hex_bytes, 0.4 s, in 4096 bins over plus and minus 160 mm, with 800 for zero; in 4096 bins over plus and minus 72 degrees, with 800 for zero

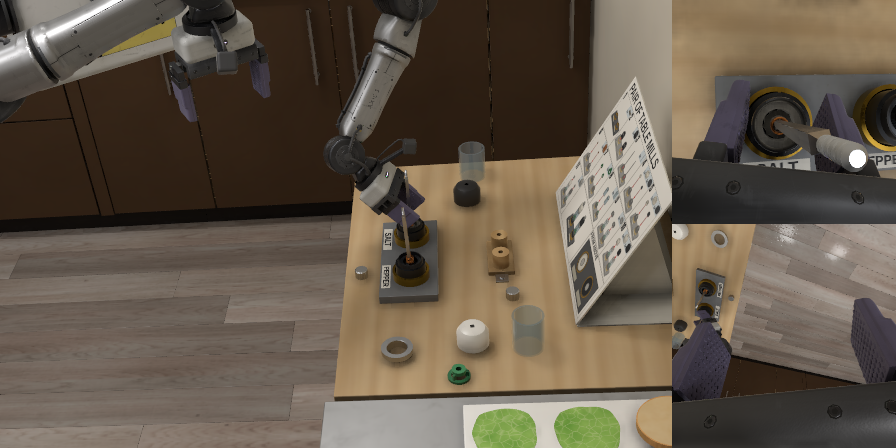R -222 664 1273, 0 100 0, -89 0 -45, 94. L 15 1201 1750, 69 70 -17, -24 0 -97, 49. Base. Camera 2127, -6 57 82, 99 11 0

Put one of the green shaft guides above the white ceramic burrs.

8008008008008008000008017FE79780080080065B800800800
